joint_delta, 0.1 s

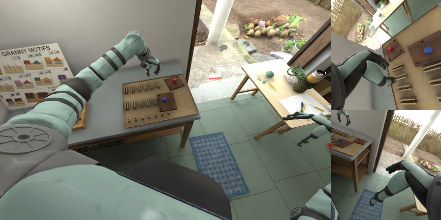R joints 19 22 32 109 110 -138 42, 421 -338 175, -15 40 -91, 94 34 0, 81, tips 13 -10 103, 18 89 104, 3 90 105. L joints 48 46 -29 79 85 -90 14, 573 284 134, -13 19 -97, -80 57 21, 34, tips 13 -16 104, 18 -62 106, 4 -62 106. Torso joints 283. Base. Head 20 54. Camera 104 25 617, 48 20 -85, 34 -94 -3

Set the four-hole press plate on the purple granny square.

R500500500500501500500500t500500500i500500500 L542419491403434581463499t500499500
